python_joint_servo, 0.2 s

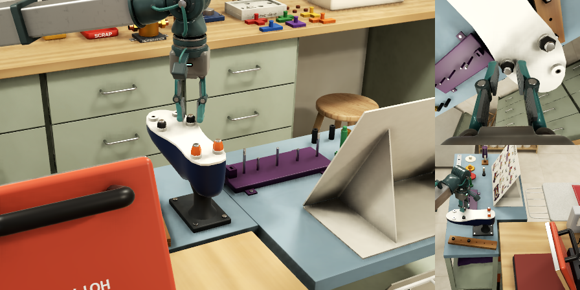R joints 41 101 209 209 0 -101 83, 702 -564 170, 0 0 -100, -83 56 0, 26. Torso joints 648. Base. Camera 215 -1620 667, 41 80 -44, 89 -46 1
arm.servo_j([0.713, 1.765, 0.209, 0.209, -0.001, -1.763, 1.452])
arm.gripper.move(0.026)
torso.move(0.648)
base.move(0.000, 0.000, 0.000)

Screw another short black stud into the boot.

arm.servo_j([0.711, 1.767, 0.209, 0.209, -0.009, -1.763, 1.418])
arm.gripper.move(0.031)
